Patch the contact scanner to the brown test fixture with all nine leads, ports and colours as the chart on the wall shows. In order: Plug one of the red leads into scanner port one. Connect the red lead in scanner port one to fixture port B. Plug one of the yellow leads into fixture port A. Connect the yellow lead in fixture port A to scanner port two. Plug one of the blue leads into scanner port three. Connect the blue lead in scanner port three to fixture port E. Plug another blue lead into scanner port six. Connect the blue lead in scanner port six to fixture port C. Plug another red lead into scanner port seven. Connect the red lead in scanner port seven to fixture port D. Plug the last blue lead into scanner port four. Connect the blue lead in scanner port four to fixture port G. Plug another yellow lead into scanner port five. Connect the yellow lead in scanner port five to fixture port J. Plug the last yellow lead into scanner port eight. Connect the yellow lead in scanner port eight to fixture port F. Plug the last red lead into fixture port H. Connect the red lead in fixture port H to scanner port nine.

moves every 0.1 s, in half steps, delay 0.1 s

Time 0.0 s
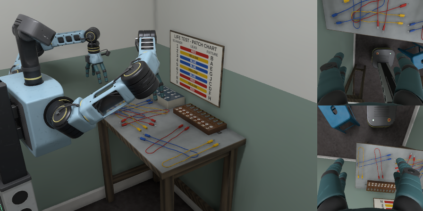C526 R487631552500600500435500576112t519434631i519566631m481566631r481434631e483590477 L416645636500600500565500424112t519566631i519434631m481434631r481566631e341603633

R498500498 L498498498
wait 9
R500494498 L500496498
R500484498e500486502 L500486498e504486500
R500468498e500470502 L500470498e502470500
R498452498e500454502 L498452498e502454500
R498438496e500446502 L498438498e504444500
R498432496e498442504 L498432498e504440500
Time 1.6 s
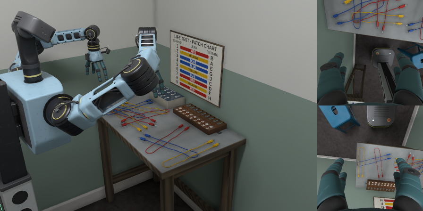C526 R487627552500600500435500576112t519434631i519566631m481566631r481434631e483586477 L417641636500600500565500424112t519566631i519434631m481434631r481566631e341599633

R498436498e500442504 L498434498e504442500
R498438498e500442504 L500436498e504442500
R498442498e500442502 L500440498e504442500
R498442498e500444502 L498442498e502442500
R498444498e500444502 L498444496e502444500
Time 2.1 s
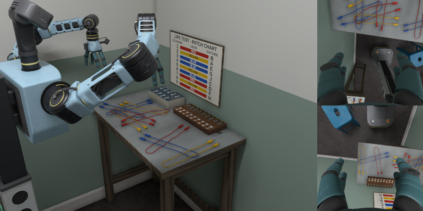C526 R487614552500600500435500576112t519434631i519566631m481566631r481434631e483574477 L417628636500600500565500424112t519566631i519434631m481434631r481566631e341587633

R498444498e500446502 L498444496e502444500
R500446498e500446502 L498446498e502446500
R500446498e500448502 L498446498e502446500
R500448498e500448502 L498448498e502448500
R498454496e502450502 L500454498e502450502
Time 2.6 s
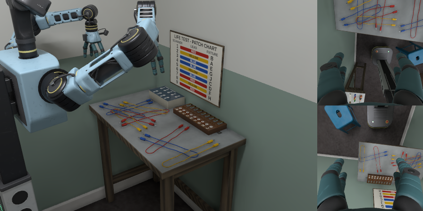C526 R487603552500600500435500576112t519434631i519566631m481566631r481434631e483563477 L416617636500600500565500424112t519566631i519434631m481434631r481566631e341576633

R498466496e504458500 L500466498e502458502
hold
hold
hold
hold
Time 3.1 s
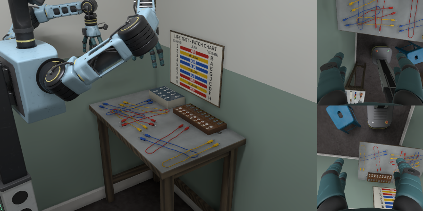C526 R487597552500600500435500576112t519434631i519566631m481566631r481434631e483556477 L417611636500600500565500424112t519566631i519434631m481434631r481566631e341569633

hold
hold
R498500498500498500500
R502506498500492500500
R506514498500484500500
R512526495500472498500
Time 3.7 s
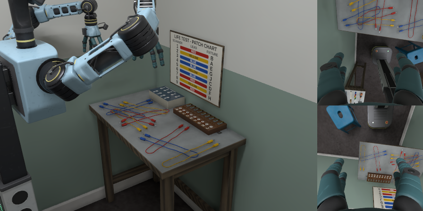C526 R487597552500600500434500576112t519434631i519566631m481566631r481434631e483556477 L417611636500600500565500424112t519566631i519434631m481434631r481566631e341569633

R518540493500460498500
R522552491498446498500 L498498496
R526564491498434498500
R527576489496422498500e516532495
R529588484496412498500
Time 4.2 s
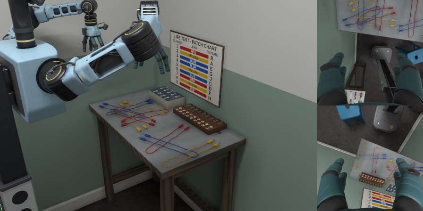C526 R491605551501600499416501554112t519434631i519566631m481566631r481434631e486560476 L417611636500600500565500424112t519566631i519434631m481434631r481566631e341569633

R529598480496400498500
R527606475494390498500
R525614471494380500500
R520620467492374500500
R514624461492366502500
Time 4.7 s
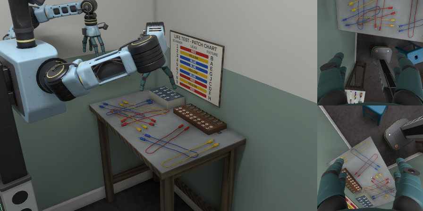C526 R497625548503600497401502486112t519434631i519566631m481566631r481434631e489569473 L417611636500600500565500424112t519566631i519434631m481434631r481566631e341569633

R508626458492360502500
R500626454492354504500
R493626448492352506500
R485624447490350507500
R479618443492350508500
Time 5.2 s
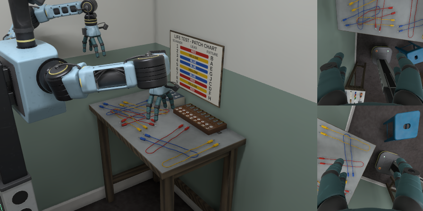C526 R499651540505600494455497411112t519434631i519566631m481566631r481434631e492581468 L417611636500600500565500424112t519566631i519434631m481434631r481566631e341569633

R473612443492352508500e496552464
R467606442495354510500e494550464
R461598442495358510500e492548464 Le504502502
R457588444495364510500e490540464
R455578446497372510500e488536467
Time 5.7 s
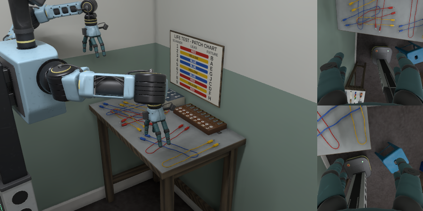C526 R494674529505600494554492416112t519434631i519566631m481566631r481434631e491591461 L417611636500600500565500424112t519566631i519434631m481434631r481566631e341569633

R455570450499382510500e488530471
R456560454499392510500e488526471
R458552458500402508500e487526473
R462542464500414506500
R466534468500428506500
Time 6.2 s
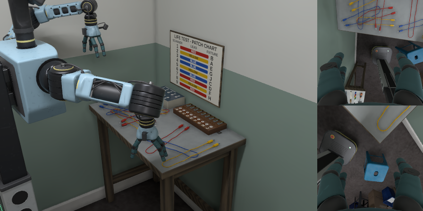C526 R486688519503600494598496483112t519434631i519566631m481566631r481434631e489597454 L417611636500600500565500424112t519566631i519434631m481434631r481566631e341569633

R471528473500442506500
R477520481500456504500
R483512487500472504500
R492506492500484502500
R496502496
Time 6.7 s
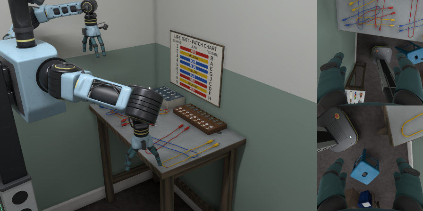C526 R480694514501600496597500523112t519434631i519566631m481566631r481434631e487599451 L417611636500600500565500424112t519566631i519434631m481434631r481566631e341569633

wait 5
R498498498
hold
hold
hold
L504496496500502500500
L517488485500506498500e518484495
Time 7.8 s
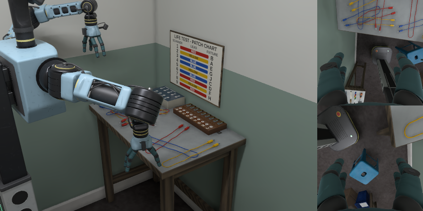C526 R480694513501600496597500526112t519434631i519566631m481566631r481434631e487599451 L417611635500600500565500424112t519566631i519434631m481434631r481566631e341569633

L540476466502514496500e533466488
L567462443502522494500e557446479
L592448415504530492500e578428466
L611438390505536490500e595412447
L619434368507540490500e604400423
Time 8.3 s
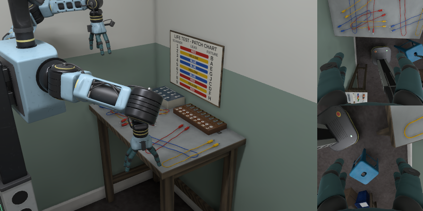C526 R480694514501600496597500526112t519434631i519566631m481566631r481434631e487600451 L428605626503600501554499416112t519566631i519434631m481434631r481566631e349561630

L623436352511540489500e609396396
L620442340515538487500e604398375
L612452336517536487500e595408357
L600464341519534487500e582424348
L587476353519530487500e568442346
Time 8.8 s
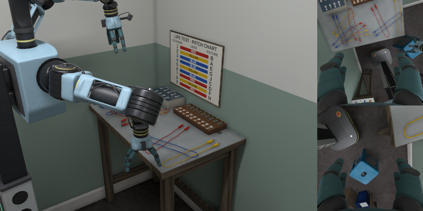C526 R480694513501600496597500526112t519434631i519566631m481566631r481434631e487600451 L453593597510599508530505405112t519566631i519434631m481434631r481566631e370541610

L574488372519524485500e553460357
L559496397517520487500e540476378
L542500424513514489500e527488404
L526502451510510492500e517494437
hold
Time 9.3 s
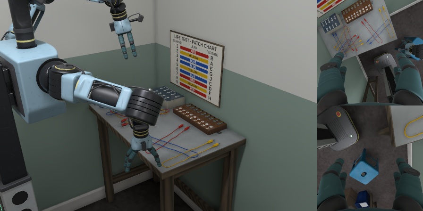C526 R480694513501600496597500526112t519434631i519566631m481566631r481434631e487600451 L467591574519596519516516403112t519566631i519434631m481434631r481566631e381533583

hold
hold
hold
hold
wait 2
L494498500
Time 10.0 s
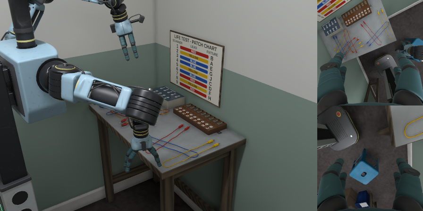C526 R480694513501600496597500526112t519434631i519566631m481566631r481434631e487600451 L468592572521596520515517403112t519566631i519434631m481434631r481566631e382532579

L492498500
hold
hold
hold
hold
B502501502
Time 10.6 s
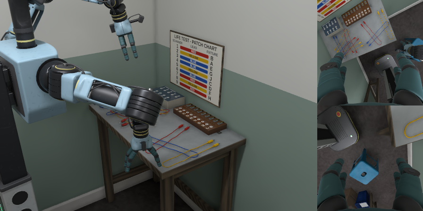C526 R480694513501600496597500526112t519434631i519566631m481566631r481434631e487600451 L468591572521596520515517403112t519566631i519434631m481434631r481566631e382532579

B508504507
B516508514
B525512522
B533516529
B540520535
